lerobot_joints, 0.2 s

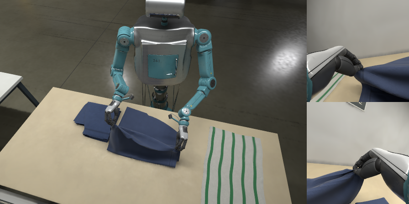R joints -2 20 -9 123 -26 -57 75, 495 -299 1048, 67 8 -74, 60 -65 47, 0, tips 14 46 122, 22 55 125, 3 54 124. L joints 31 18 -52 78 -36 -36 106, 602 84 949, 57 -37 -73, -82 -30 -49, 0, tips 13 -53 119, 21 -48 123, 3 -59 126. Torso joints 437. Base. Camera 1015 -61 1951, -60 0 -80, -1 100 1
{"right_j1.pos": -1.8, "right_j2.pos": 20.2, "right_j3.pos": -9.3, "right_j4.pos": 122.8, "right_j5.pos": -26.0, "right_j6.pos": -56.9, "right_j7.pos": 75.1, "right_grip.pos": 0, "right_thumb_x.pos": 14.0, "right_thumb_y.pos": 46.3, "right_thumb_z.pos": 121.8, "right_index_x.pos": 21.6, "right_index_y.pos": 55.0, "right_index_z.pos": 125.3, "right_middle_x.pos": 3.5, "right_middle_y.pos": 54.1, "right_middle_z.pos": 124.1, "left_j1.pos": 30.5, "left_j2.pos": 17.7, "left_j3.pos": -51.5, "left_j4.pos": 78.0, "left_j5.pos": -36.3, "left_j6.pos": -35.9, "left_j7.pos": 105.5, "left_grip.pos": 0, "left_thumb_x.pos": 12.9, "left_thumb_y.pos": -53.0, "left_thumb_z.pos": 118.7, "left_index_x.pos": 21.0, "left_index_y.pos": -48.2, "left_index_z.pos": 122.5, "left_middle_x.pos": 3.0, "left_middle_y.pos": -58.5, "left_middle_z.pos": 126.1, "t1.pos": 436.6, "forward.pos": 0.0, "left.pos": 0.0, "turn_left.pos": 0.0}

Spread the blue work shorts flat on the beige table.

{"right_j1.pos": -3.1, "right_j2.pos": 19.2, "right_j3.pos": -9.4, "right_j4.pos": 119.8, "right_j5.pos": -28.1, "right_j6.pos": -53.6, "right_j7.pos": 76.8, "right_grip.pos": 0, "right_thumb_x.pos": 18.4, "right_thumb_y.pos": 69.1, "right_thumb_z.pos": 110.1, "right_index_x.pos": 19.6, "right_index_y.pos": 34.7, "right_index_z.pos": 115.1, "right_middle_x.pos": 4.7, "right_middle_y.pos": 45.2, "right_middle_z.pos": 119.9, "left_j1.pos": 29.5, "left_j2.pos": 15.7, "left_j3.pos": -50.5, "left_j4.pos": 73.1, "left_j5.pos": -41.0, "left_j6.pos": -32.9, "left_j7.pos": 109.0, "left_grip.pos": 0, "left_thumb_x.pos": 18.4, "left_thumb_y.pos": -68.8, "left_thumb_z.pos": 109.7, "left_index_x.pos": 19.6, "left_index_y.pos": -36.4, "left_index_z.pos": 116.5, "left_middle_x.pos": 4.2, "left_middle_y.pos": -45.9, "left_middle_z.pos": 119.6, "t1.pos": 454.9, "forward.pos": 0.0, "left.pos": 0.0, "turn_left.pos": 0.0}
